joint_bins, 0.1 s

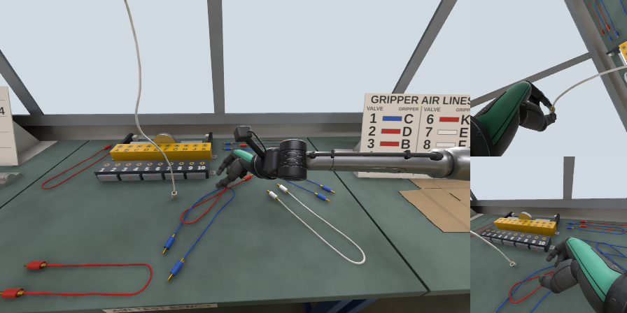R joints 113 46 -108 117 51 -35 109, 539 20 107, 0 67 -74, 100 1 1, 19, tips 15 23 124, 15 71 125, 7 43 74, -10 41 66, -22 40 59. L joints 133 40 -67 99 56 -89 -24, 567 176 529, 71 61 -35, -65 76 -1, 2, tips 15 -35 124, 15 -60 126, 7 -44 64, -10 -43 57, -21 -42 52. Torso joints 168. Base. Camera 193 -4 426, 81 -4 -58, -4 -100 1

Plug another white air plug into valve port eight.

117 123 133 126 109 128 140 56 128 128 128 128 128 128 128 128 128 128 128 128 128 128 128 128 128 128 128 128 128 128 0 128 128 128 128 128 128 128 128 128 128 128 128 128 128 128 128 128 128 128
